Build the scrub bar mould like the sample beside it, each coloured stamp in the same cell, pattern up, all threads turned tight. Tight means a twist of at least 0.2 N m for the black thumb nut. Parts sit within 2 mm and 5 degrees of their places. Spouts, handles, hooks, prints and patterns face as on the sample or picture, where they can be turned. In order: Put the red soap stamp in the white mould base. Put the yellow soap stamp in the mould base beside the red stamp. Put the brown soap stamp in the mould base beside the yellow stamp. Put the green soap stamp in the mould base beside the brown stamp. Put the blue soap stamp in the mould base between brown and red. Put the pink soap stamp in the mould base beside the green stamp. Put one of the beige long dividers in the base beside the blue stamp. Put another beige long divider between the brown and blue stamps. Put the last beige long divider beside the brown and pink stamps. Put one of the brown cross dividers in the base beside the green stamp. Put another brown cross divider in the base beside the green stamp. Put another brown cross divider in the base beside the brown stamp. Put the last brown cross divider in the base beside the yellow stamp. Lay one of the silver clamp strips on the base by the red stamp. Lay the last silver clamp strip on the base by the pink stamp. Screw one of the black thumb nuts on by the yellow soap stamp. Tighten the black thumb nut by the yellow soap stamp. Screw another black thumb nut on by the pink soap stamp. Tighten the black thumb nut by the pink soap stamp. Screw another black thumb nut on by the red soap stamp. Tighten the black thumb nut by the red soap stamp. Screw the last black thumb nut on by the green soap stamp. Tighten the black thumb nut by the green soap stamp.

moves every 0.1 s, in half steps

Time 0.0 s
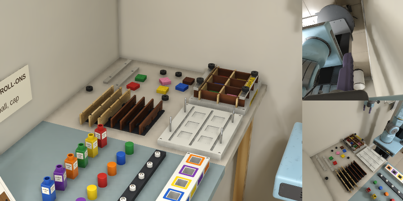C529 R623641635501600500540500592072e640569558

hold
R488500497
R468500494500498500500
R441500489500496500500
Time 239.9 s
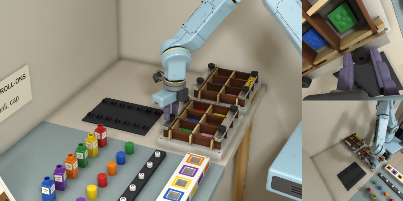C529 R516700581500600500423500436024e574595598

R503506490500614500500
R501506489500614500500
R499506488502612499500
R496506488502614499500
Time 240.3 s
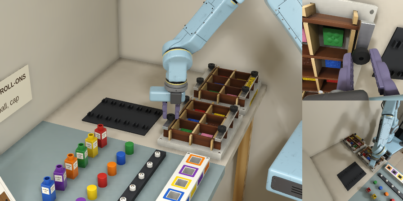C529 R516700579500600500401500514024e574592589

R494506489500618500500
R491506492500618500500
R490506493500620500500
R488506494500620500500
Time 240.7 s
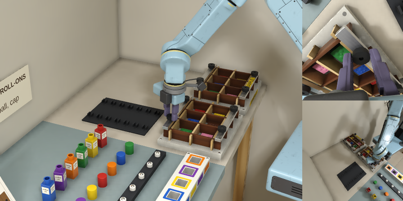C529 R515700577500600500447500585024e572591579

R488506497500618500500
R487508500499620498500
R487508503499622498500
R488508504500620500500
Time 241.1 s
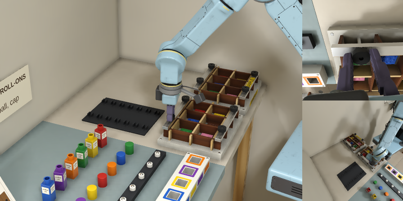C529 R512700576500600501533499595024e569591570

R490508507500618500500
R492508509499618498500
R493508510499620498500
R496508511500620500500
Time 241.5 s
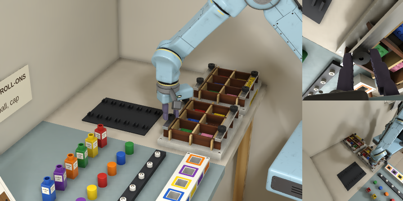C529 R510700578501600501594499535024e567593562

R499508511500618500500
R501508512500622500500e489514453
R503508510500618500500e488516451
R506508508500618500500
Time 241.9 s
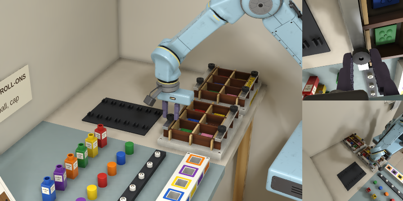C529 R511700581501600500587499450024e565595553

R508508507500620500500
R509508505500620500500
R510508503500620500500
R510508500501622502500
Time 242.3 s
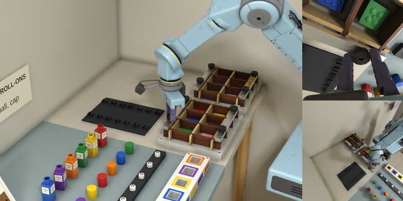C529 R513700582501600500516500401024e563599543

R510508497503620500500
R509508495502608499500
R506508495500586500500
R502508496500560500500
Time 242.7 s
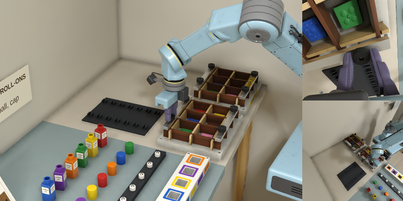C529 R515700582500600500442500418024e562604533

R500508497500530500500
hold
hold
R497508500502502499510
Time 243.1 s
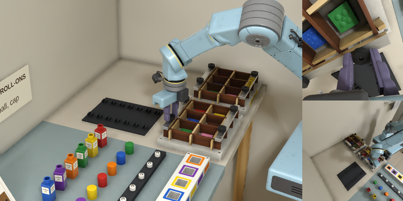C529 R515700581500600500432500427024e562605531

hold
hold
hold
R499502498498496501500
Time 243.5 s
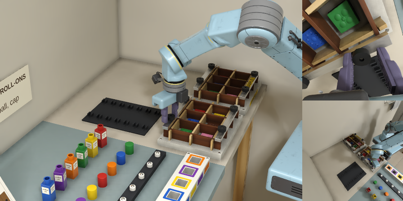C529 R515701582501600501432501427034e561606530

R500500503498476501500
R499498508500448500500
R493496508500418500500
R488496507500396500500
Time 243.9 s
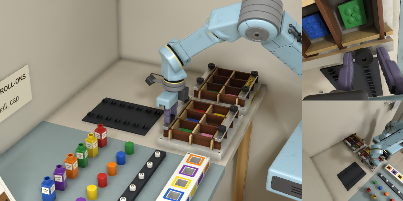C529 R515701583501600500462501407034e562603536

R484498502500384500500
R483500498500382500500
R485500494500380500500
R487500493500382500500
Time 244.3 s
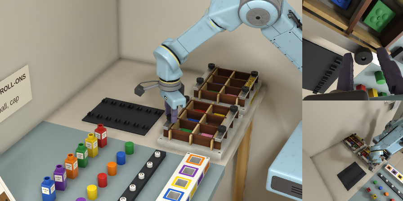C529 R511701583501600501547500412034e564598547

R489500489500382500500
R490500487500382500500
R495500486500382500500
R498500484500384500500
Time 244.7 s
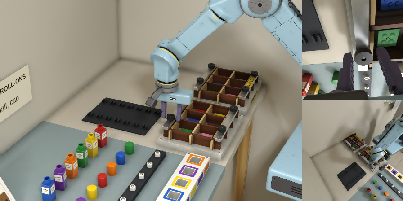C529 R509701580500600501598500481034e565595556

R502500483499384498500
R503500485499384498500
R507500487500384500500
R511498489500384500500
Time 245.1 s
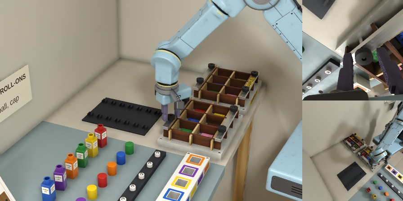C529 R510701577501600501577499563034e567593564

R514500492500382500500
R515500493500382500500
R516500498500382500500
R516500501500382500500
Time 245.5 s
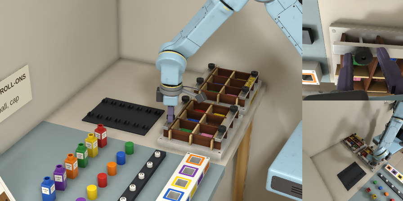C529 R513701575500600501500499600034e570591573

R516500505500382500500
R515500506500384500500
R513500510500382500500
R508500514500382500500
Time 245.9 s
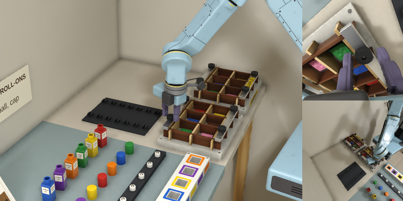C529 R516701577500600501423500563034e573590582

R507500515500384500500
R504500515500388500500
R501500514499388498500
R497500515499390498500
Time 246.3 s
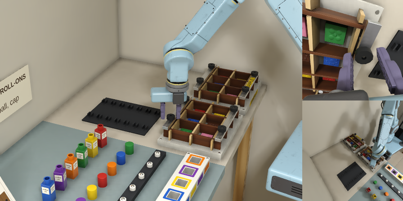C529 R517700580500600501402501483034e574592592

R494502515500390500500
R491500512500392500500
R489500509500392500500
R486500505500394500500
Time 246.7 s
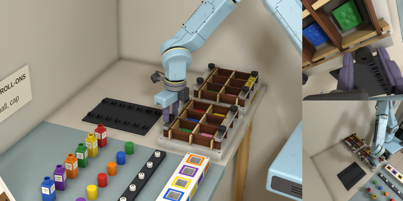C529 R515701582500600501446501416034e574596601

R488500501499400498465
R489500499499416498500
R493500498500440500500
R497500500500470500500
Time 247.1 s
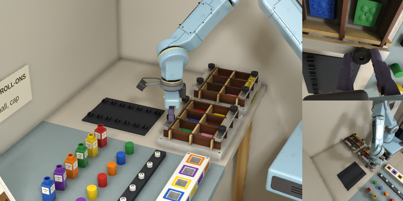C529 R513701582500600501505501400025e573600606

hold
hold
hold
hold
R503502500500528500500e500500500
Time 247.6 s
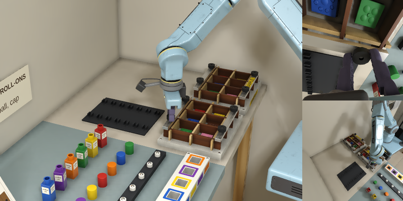C529 R513701582501600501507501400025e573600606

R504506499500556500500
R508506497500580500500
R509506495500596500500
R508506494500604500500
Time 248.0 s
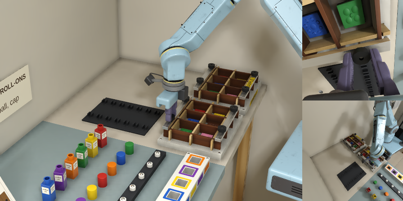C529 R515701582501600500447500415025e574598603

R507506492500610500500
R505506491502612499500
R503506490502612499500
R501506489500612500500
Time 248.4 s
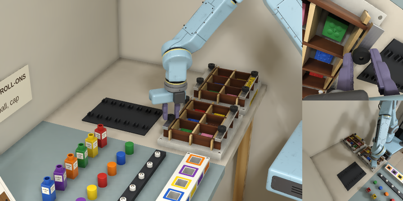C529 R516701580501600500402501481025e574594595

R499506488501616502500
R496506488502616499500
R494506489502616499500
R491506492500616500500
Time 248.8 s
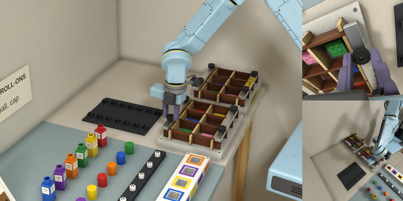C529 R516701577500600501421500562025e573591585

R490506493500618500500
R488506494500616500500
R488506497500616500500
R487506500500616500500
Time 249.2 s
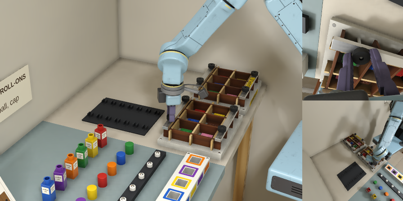C529 R513701576500600501496499600025e571591576

R487506503500618500500
R488506504500616500500
R489506506499618498500
R492506509499616498500
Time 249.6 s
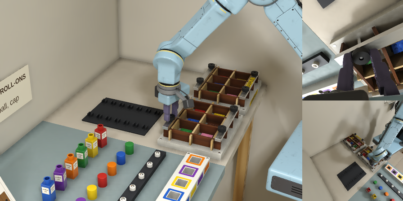C529 R511701577501600500574499567025e568592568

R493506510500616500500
R496506511500614500500
R499506511500616500500
R501506512500618500500
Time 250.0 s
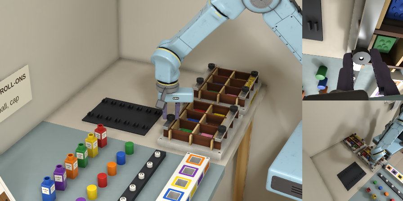C529 R510701580500600501599500488025e566594560

R503506510500618500500
R505506509500604500500
R505504506500582500500
R502504503500552500500
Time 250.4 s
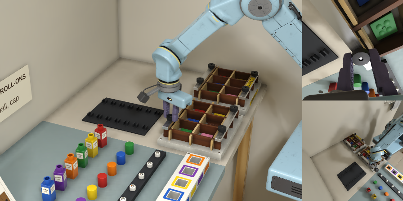C529 R511701581501600501570500428023e565596552

R501504502500524500500
hold
hold
R500504500500502500510
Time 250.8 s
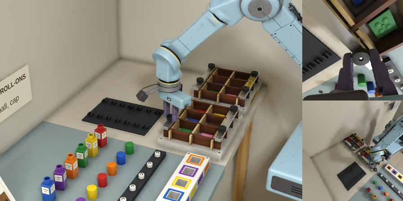C529 R511701581501600500566500425023e565596552

hold
hold
hold
R499496498
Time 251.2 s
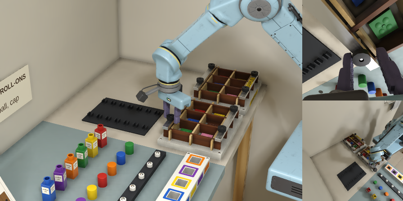C529 R511701582501600500565500424034e565596552

R497478502
R495454504500500500538
R498426501
R500408497
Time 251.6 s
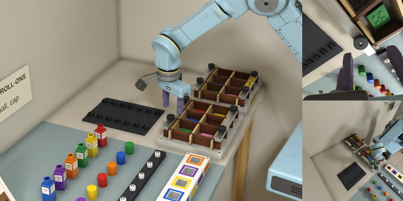C529 R511689582501600500565500424055e569592551

R503404498
R502414499
R500432497
R500454497
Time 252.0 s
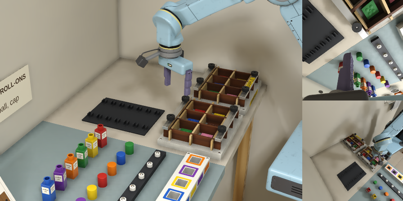C529 R511672581500600500565500424072e578586552

R500480500
hold
R500500500
hold
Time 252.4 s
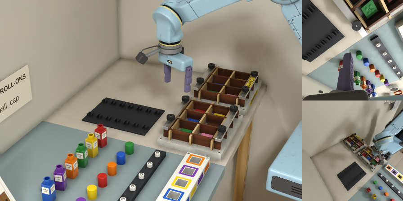C529 R511671581501600500565500424072e579585552

hold
hold
hold
hold
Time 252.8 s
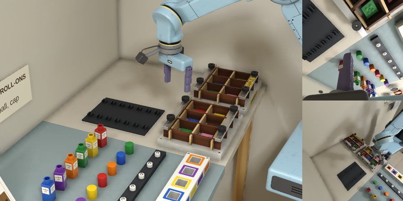C529 R511671581501600500565500424072e579585552

done
